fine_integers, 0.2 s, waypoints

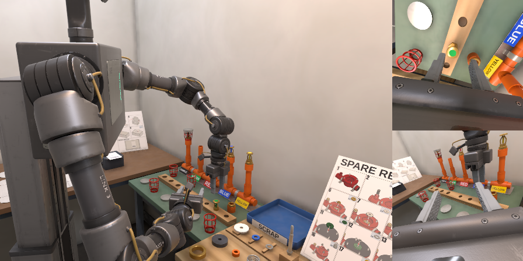R 370 110 185, 31 95 0, 95 -31 0, 66. L 500 265 109, 0 1 -100, 78 62 0, 46. Base. Camera 268 -837 668, 12 96 -25, 99 -12 1
36998,11041,18510,-14379,-10439,-14324,6638,49970,26510,10913,-13579,-28260,-82,4642,0,0,0

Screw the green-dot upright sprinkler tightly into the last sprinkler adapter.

36979,11070,18513,-14372,-10440,-14304,6638,49435,25647,9198,-12738,-28724,2,4642,-4,0,-5
